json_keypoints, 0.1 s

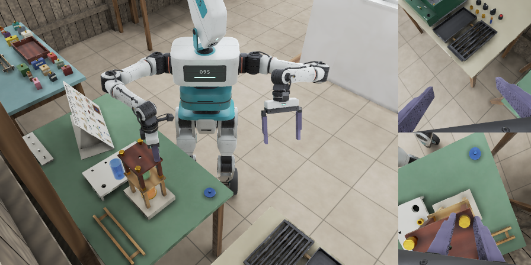R 531 -200 1064, -1 2 -100, 97 23 0, 36. L 490 332 1130, 49 9 -87, 18 -98 0, 128. Base. Camera 1415 47 2112, -70 -5 -72, -4 100 -3
{"right": {"points": [531.6, -202.7, 1183.6, 503.2, -206.5, 1063.8, 558.0, -193.7, 1063.6]}, "left": {"points": [431.2, 321.5, 1234.1, 503.3, 259.0, 1130.2, 477.4, 404.7, 1130.1]}, "base": [0.0, 0.0, 0.000]}

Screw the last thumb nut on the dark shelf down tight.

{"right": {"points": [530.7, -200.0, 1183.7, 520.5, -202.2, 1063.7, 540.2, -197.6, 1063.6]}, "left": {"points": [431.4, 321.0, 1234.2, 503.4, 258.6, 1130.4, 477.6, 404.3, 1130.2]}}
